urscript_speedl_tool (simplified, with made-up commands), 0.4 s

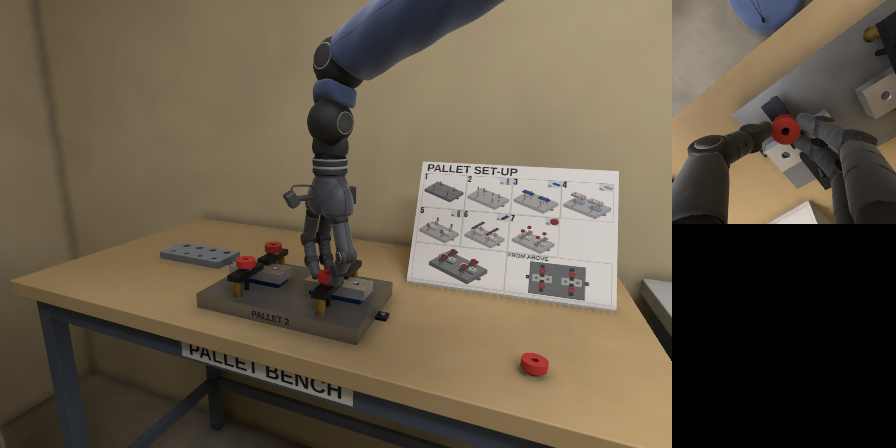R -8 278 699, 0 100 0, -47 0 88, 27, tips 0 -26 176, 15 25 178, -15 23 178. Base. Camera 1239, 0 26 97, 100 -1 0

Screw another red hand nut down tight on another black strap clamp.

speedl(in_tool([0.005, 0.002, 0.000, -0.01, 0.00, 1.83]), a=5)
rq_move(234)
set_thumb([0.000, 0.000, 0.000])
set_index([0.000, 0.000, 0.000])
set_middle([0.000, 0.000, 0.000])
set_base([0.000, 0.000, 0.000])
